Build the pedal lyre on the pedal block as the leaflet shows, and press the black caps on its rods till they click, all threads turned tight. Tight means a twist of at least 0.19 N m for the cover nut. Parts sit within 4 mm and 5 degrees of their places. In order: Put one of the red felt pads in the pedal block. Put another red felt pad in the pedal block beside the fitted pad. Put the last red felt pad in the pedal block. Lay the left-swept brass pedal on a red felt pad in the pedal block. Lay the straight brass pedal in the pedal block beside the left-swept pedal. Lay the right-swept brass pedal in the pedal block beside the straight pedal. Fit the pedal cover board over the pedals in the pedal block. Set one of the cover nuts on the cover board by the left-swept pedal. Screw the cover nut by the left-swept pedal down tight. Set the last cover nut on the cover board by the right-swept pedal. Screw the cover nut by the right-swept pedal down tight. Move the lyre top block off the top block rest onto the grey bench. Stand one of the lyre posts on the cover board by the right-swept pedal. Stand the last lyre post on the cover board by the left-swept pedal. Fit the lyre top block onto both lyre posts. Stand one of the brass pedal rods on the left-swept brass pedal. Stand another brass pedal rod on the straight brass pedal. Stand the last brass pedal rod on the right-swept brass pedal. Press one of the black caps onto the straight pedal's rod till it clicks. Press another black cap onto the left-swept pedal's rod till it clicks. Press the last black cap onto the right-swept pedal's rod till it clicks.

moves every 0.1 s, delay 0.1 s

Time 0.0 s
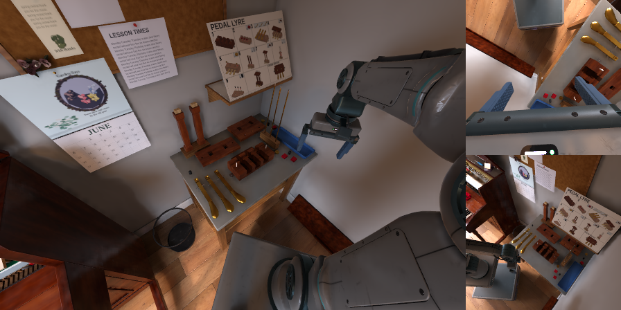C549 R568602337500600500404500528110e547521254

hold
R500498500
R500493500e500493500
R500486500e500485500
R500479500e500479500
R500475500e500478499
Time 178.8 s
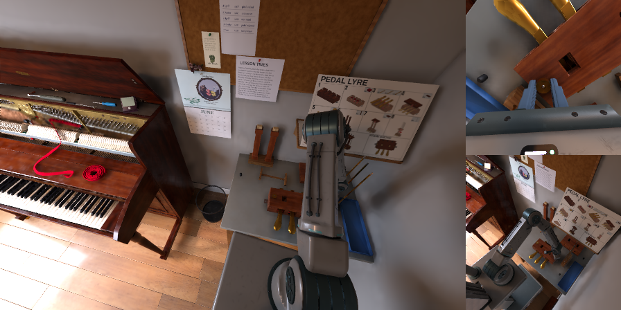C549 R609712342499600500439500579025e563579337

R500501500500556500500
R500500500500555500500e487510506
R500500500500553500500
R500500501500543499500
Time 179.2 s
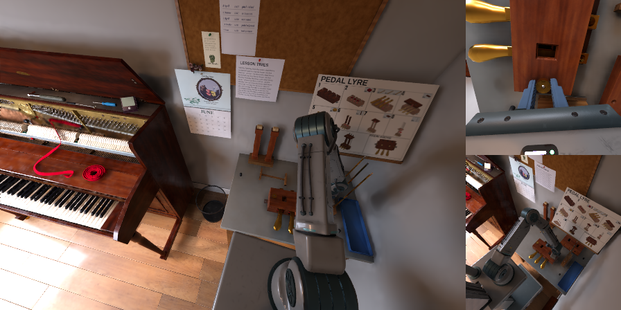C549 R609713342499600500513500599025e558583340

R500500501499532500500
R500500501500526500500
R500500501500525500500
R500500501500524500500e494505502
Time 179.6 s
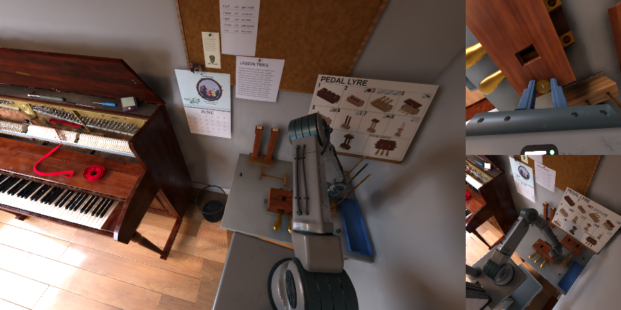C549 R609713342500600500561500579025e556585341

R500500501500524500500
R500500501500524500500
R500500501500521500510
R500500501500502500509
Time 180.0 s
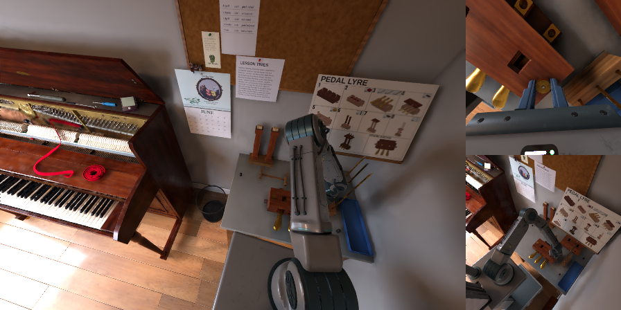C549 R609713342500600500584500554025e554586341

R500500500500480500500
R500500499500461500500e503498499
R500500499500450500500
R500500500500444500500
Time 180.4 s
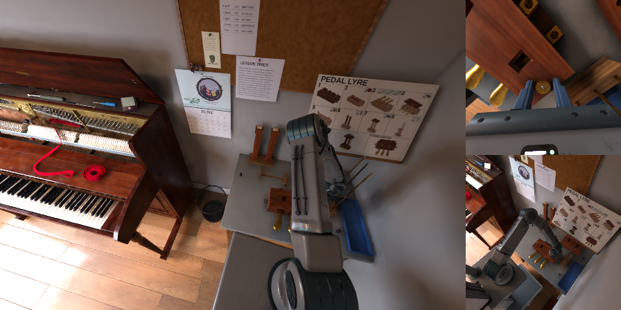C549 R609713342500600500572500569034e554585341

R500500500500443500500
R500500499500443500500e510493496
R500500500500443500500
R500500500500443501500e512492495
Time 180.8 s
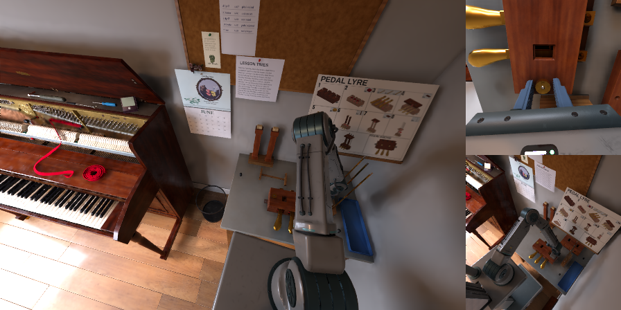C549 R609713342500600500501500600034e558582340

R501500500500443501500
R500500500500443501500e513492494
R500499500501443500500
R499500500501444500500e514491493
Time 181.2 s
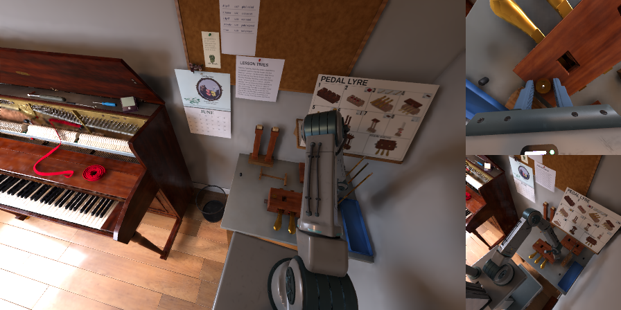C549 R609713342500600500428500570034e564579337

R500500500500444500500
R500500500500443500500
R500500500500443500500
R500500499500443501500
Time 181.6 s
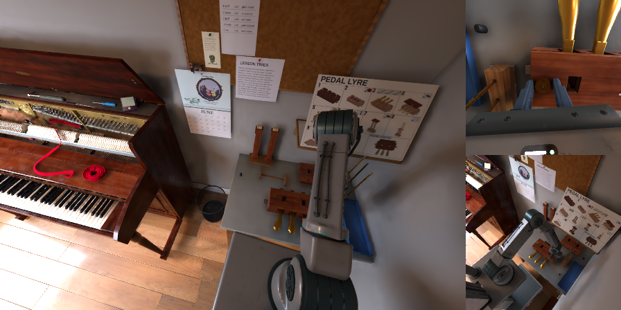C549 R609713342500600500400500497034e571575334

R500500500500445501500e518494490
R500500500500454500500
R500499500501465500484
R500500500500480500500
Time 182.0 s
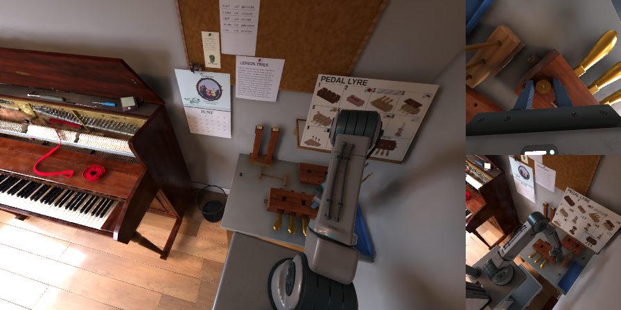C549 R609713342500600500429499429034e578572329

hold
R500500500500499500500
hold
R500500500500500500494
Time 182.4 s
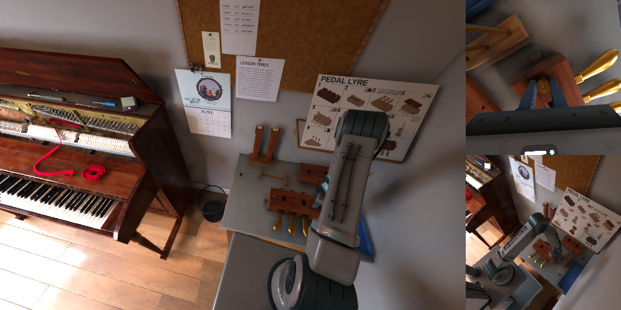C549 R609713342500600500443500418023e581571328

hold
hold
hold
R500500500500511500500
R500500500500521500500
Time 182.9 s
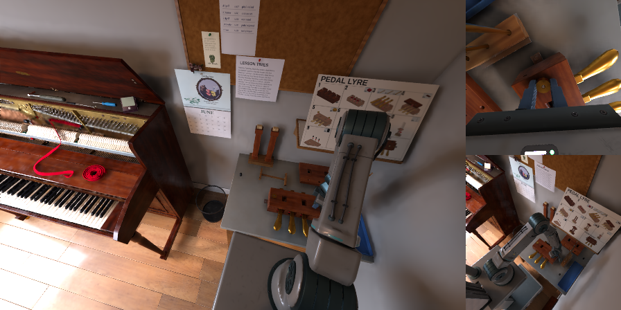C549 R609713342500600500444500417023e581571328

R500500500500526500500e489504507
R500500500500526500500
R500500500500526500500
R500500500500526500500
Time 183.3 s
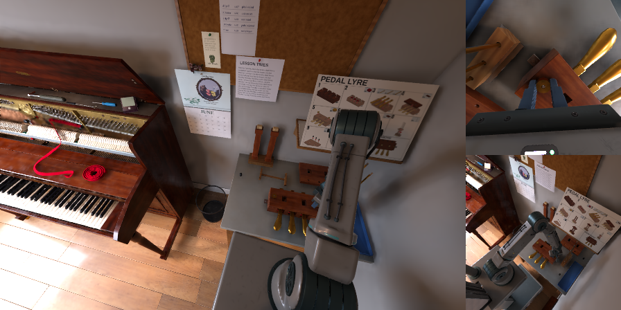C549 R609713342500600500420500440023e577573330

R500500500500526500500
R500500500499526500500
R500500500499526500500
R500500500500500500500
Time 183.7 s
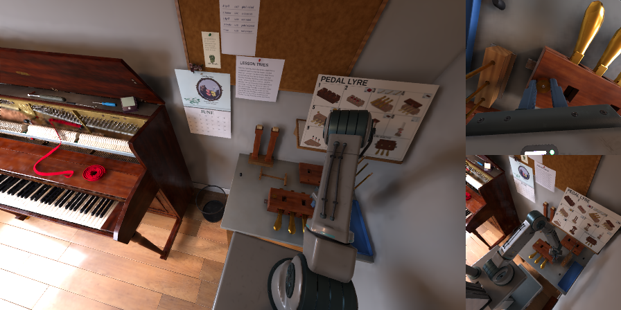C549 R609713342499600500404499472023e574574332

hold
hold
hold
hold
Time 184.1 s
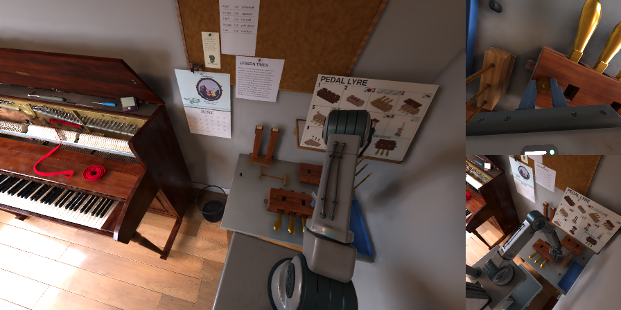C549 R609713342499600500404500473023e574574332

R500500500500500500500
R500500500500505500500
R500500500500511500500
R500500500500515500500
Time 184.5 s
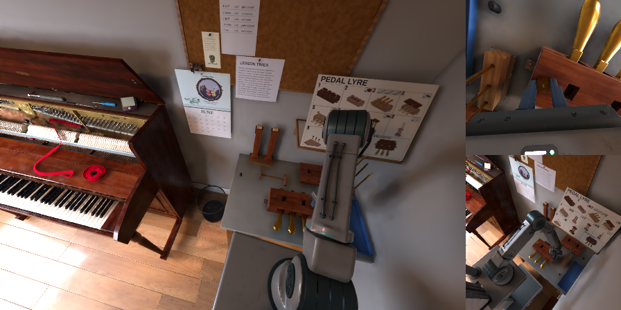C549 R609713342500600500403500477023e574574332

R500500500500515500500
R500500499500510500500
R500500499
hold
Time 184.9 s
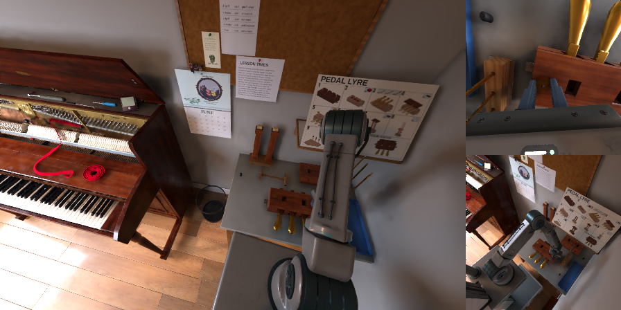C549 R609713342500600501400500492024e573574332

hold
R500500499499501500510
hold
R500500500500501500500
hold
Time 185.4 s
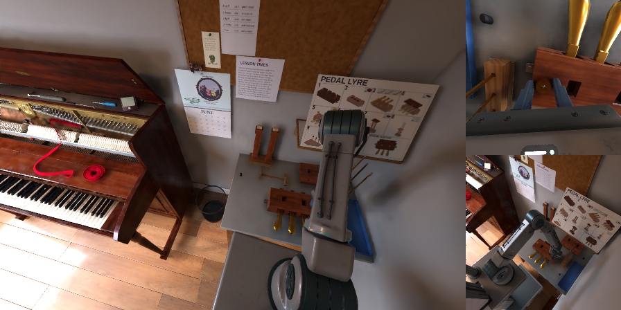C549 R609713342500600500400500492034e572575333

hold
hold
R500491500e492495500
R500481501
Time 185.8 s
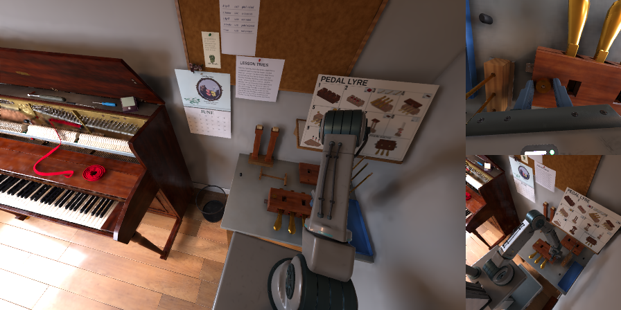C549 R609713342500600500400500493034e573574333

R501475509501495495500
R504475518502488490510
R506484528502481484500
R507493532502478481500
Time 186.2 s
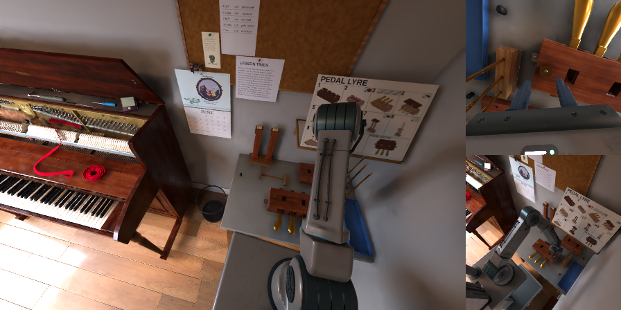C549 R610703347509600503402509482044e566568331

R504499524501485486500
R502499510500494494500
hold
hold
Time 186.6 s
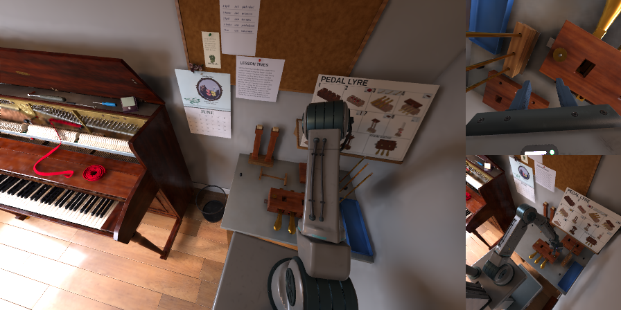C549 R612702355524597506409524465044e559568333

hold
R500500500
R502502508499495495509
R506505522497485486500
R508510531494478479508
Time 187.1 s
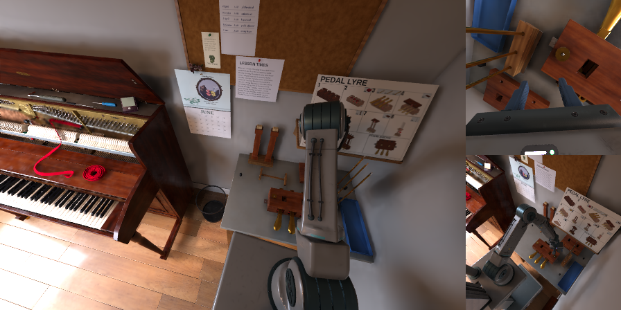C549 R612703357528596507412528461053e557569334

R509514534491477476500
R510516533488477477510
R510517533484478478500e423589512
R507513526485483483500
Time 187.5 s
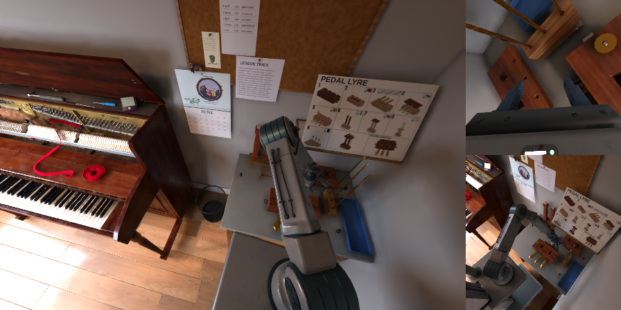C549 R617709372557582507446543428071e528598343

R502507515492491491500
hold
hold
hold
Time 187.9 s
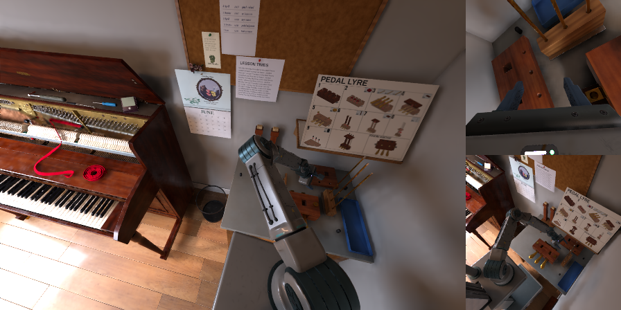C549 R617711376562578506455542421071e520609343

hold
R505505511489493495511
R510509524477487491514
R510510531471485492500
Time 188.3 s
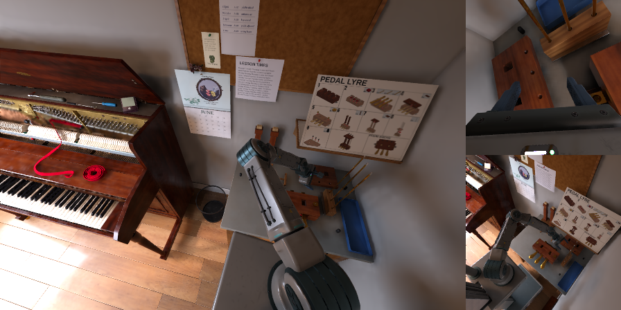C549 R618713378565576502462535414085e518613343

R510505529472487497500
R509503521479491500500
R505504514486494501500
R502503507493497501500
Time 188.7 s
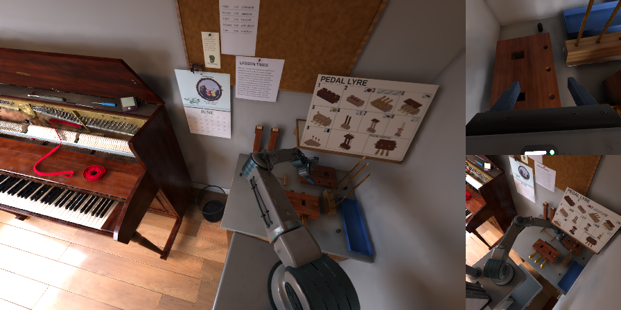C549 R621715388570571487478504403085e524631343

hold
hold
hold
R499510501
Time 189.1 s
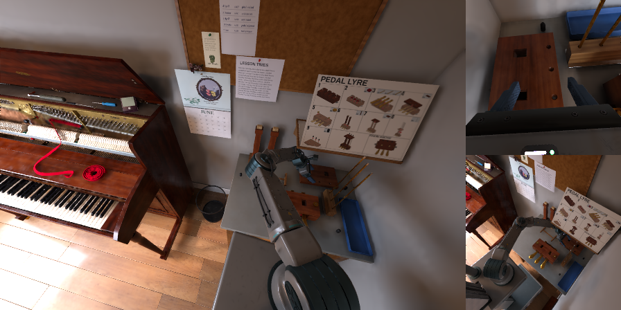C549 R622716390569571486480500402085e527632343

R499519502e504517497
R500521501
R500516500
R500509500
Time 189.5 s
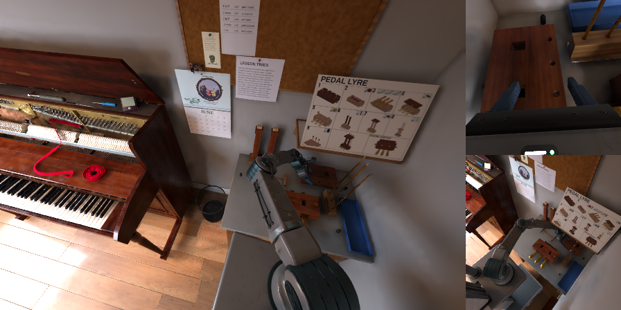C549 R622722390569571486480500402085e529638342

R500504500500499500500
R500501500
hold
R500500500500500500460
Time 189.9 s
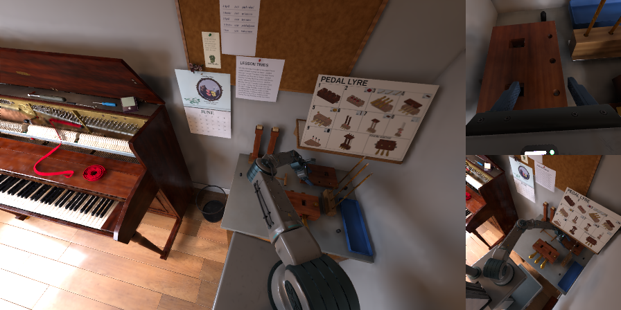C549 R622724390570571486480500402085e529639342

R500500500500500500460
R500500500500500500460
R500500500500500500490
R500500500500500500490
R500500500500500500490
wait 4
R500493500
R499485500
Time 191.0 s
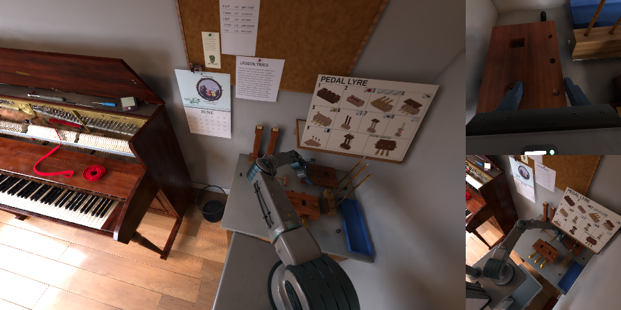C549 R621724390570570486480500402072e529639342

R493476498500497501500
R484472495500493501500
R472474492499489502500
R467480489498487503500e464462493
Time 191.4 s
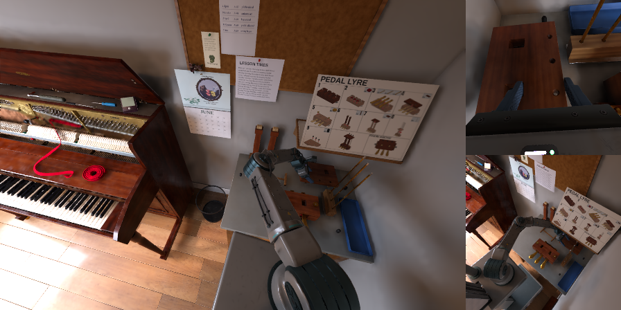C549 R618716389568572489485499401072e523630343

R476489492499490502500
R491495496
hold
hold
